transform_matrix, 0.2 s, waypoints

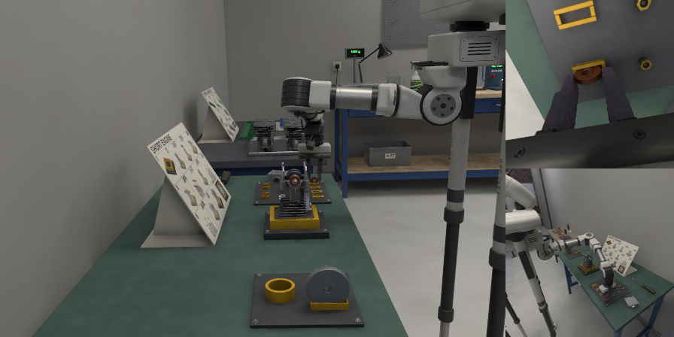R 527 -395 855, 1 -1 -100, 100 -1 1, 27. Base. Camera 666 1247 1290, 5 -97 -23, -100 -4 -4
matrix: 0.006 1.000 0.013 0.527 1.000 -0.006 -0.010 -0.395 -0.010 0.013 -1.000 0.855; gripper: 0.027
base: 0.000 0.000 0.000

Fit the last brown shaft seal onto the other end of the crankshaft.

matrix: 0.006 1.000 0.011 0.527 1.000 -0.006 -0.010 -0.395 -0.010 0.011 -1.000 0.858; gripper: 0.000
